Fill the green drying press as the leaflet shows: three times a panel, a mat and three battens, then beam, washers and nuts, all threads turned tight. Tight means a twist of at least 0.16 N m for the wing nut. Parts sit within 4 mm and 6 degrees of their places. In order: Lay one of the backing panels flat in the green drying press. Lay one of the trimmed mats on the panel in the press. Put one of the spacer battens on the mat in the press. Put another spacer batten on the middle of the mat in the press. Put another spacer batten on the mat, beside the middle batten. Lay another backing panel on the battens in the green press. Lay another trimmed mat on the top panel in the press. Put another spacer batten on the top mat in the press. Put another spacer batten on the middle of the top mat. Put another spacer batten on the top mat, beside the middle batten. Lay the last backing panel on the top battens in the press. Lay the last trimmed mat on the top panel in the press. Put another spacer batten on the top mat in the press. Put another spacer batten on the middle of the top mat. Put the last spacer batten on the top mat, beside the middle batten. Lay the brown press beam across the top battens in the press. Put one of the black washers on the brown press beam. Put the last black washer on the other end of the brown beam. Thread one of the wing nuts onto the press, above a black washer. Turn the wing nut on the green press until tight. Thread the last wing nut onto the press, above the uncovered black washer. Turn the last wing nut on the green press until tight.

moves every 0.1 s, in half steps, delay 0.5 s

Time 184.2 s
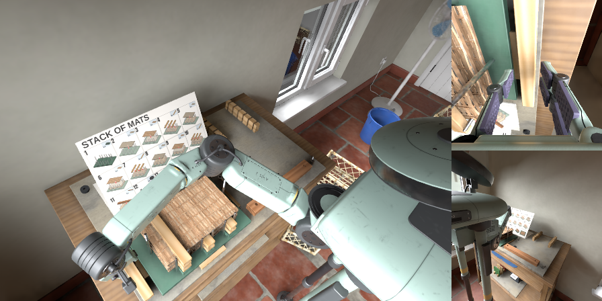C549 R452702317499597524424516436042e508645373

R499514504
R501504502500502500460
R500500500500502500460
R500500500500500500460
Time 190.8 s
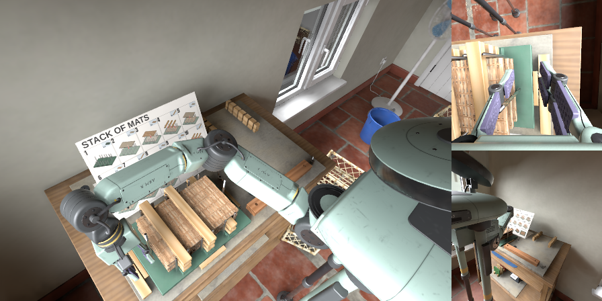C549 R460689313527596488420516442039e510646379

R489530522
R496512507
hold
R500500500
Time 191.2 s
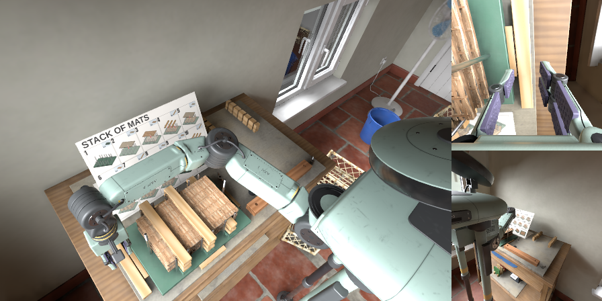C549 R445702326504600497423501436039e512650385

hold
R501504502
R501514502502498501500
R500520500
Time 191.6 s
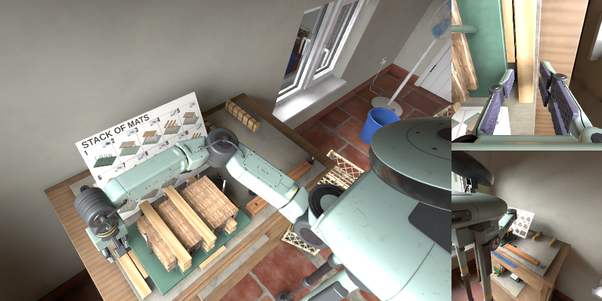C549 R442708330501600499425500434039e512652386

R500518500500500500500
R500516500
R500516500
R500514500
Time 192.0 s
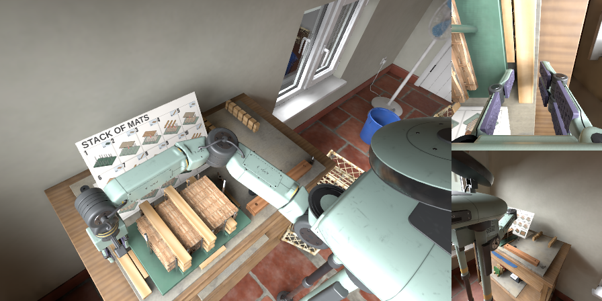C549 R442709330500600500425500433039e513652387

hold
hold
hold
R500500500500500500461
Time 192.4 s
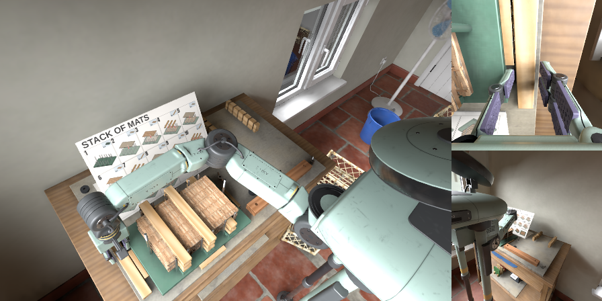C549 R442713330500600500425500433039e512654387

hold
hold
hold
hold
hold
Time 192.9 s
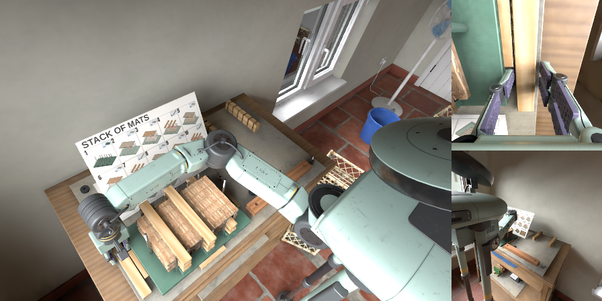C549 R442713330500600500425500433039e512654387

hold
hold
R500486500
R500460500
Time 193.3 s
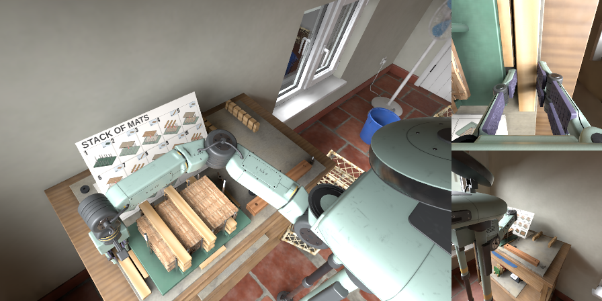C549 R442713330500600500425500433030e512654387

R502430501498504499500
R505404505493506496500
R509388510488508493500
R511388509486506496500
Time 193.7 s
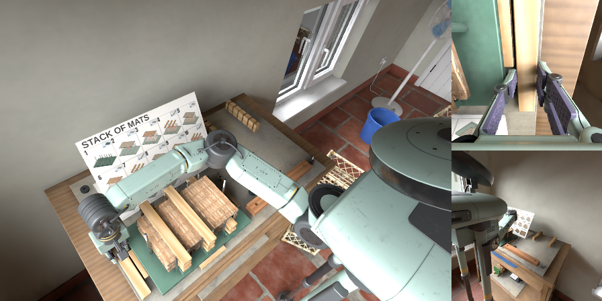C549 R442713330500600500425500433029e512654387

R518392512489506497500
R526392518491504496500
R537414527495502497500
R551436542
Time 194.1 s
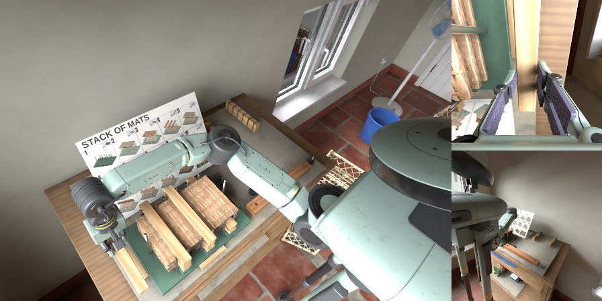C549 R444693331503600495423499437029e514646387

R567466556
R579488567502496499500
R587506573504496501500e582496579
R589518575506496500500e587500575
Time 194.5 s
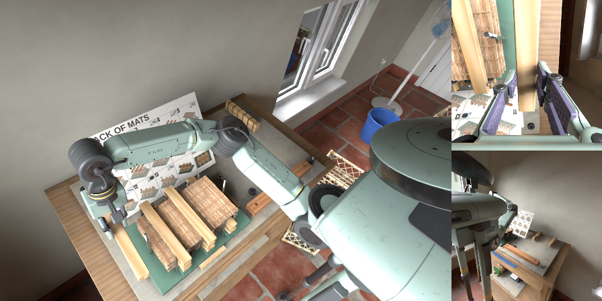C549 R449671335504599488421496439029e519638388

R588522569506496500500e585508568
R590526570506494500500e588514563
R589526567506496500500e590516556
R591528566508496500500
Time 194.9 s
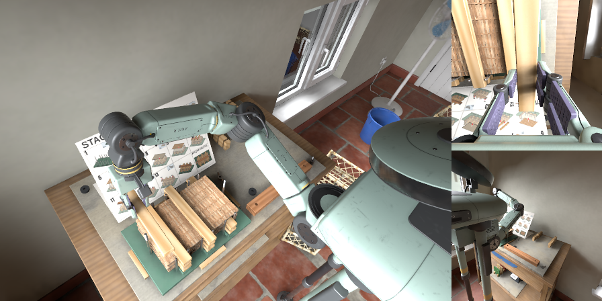C549 R468668351502599490422496438029e534635403

R586530561508496500500
R575534554506498500500
R557536540504498501500
R534534524
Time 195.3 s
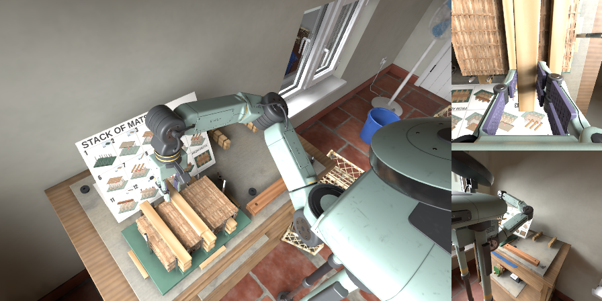C549 R485672364501600495424497435029e554638417

R515524510
hold
R501502502
hold
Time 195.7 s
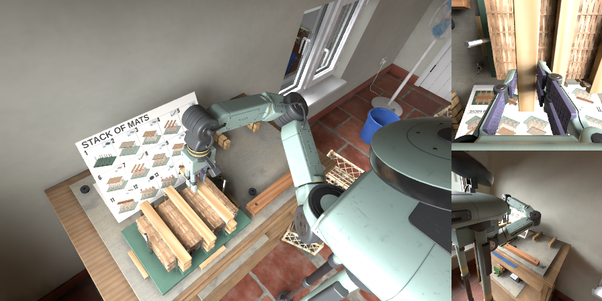C549 R502680376499600500425499433029e572643426

hold
R500510500
R500518500
R500522500
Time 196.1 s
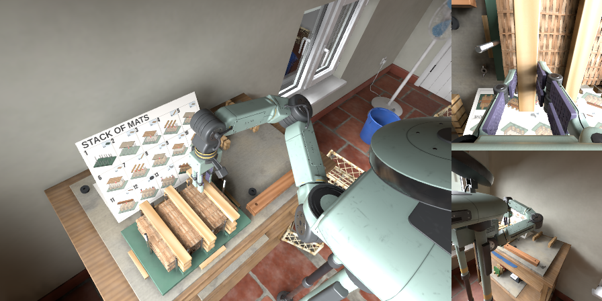C549 R503682377500600500425500433029e574645427

R500522500
R500522500
R500518500
hold
hold
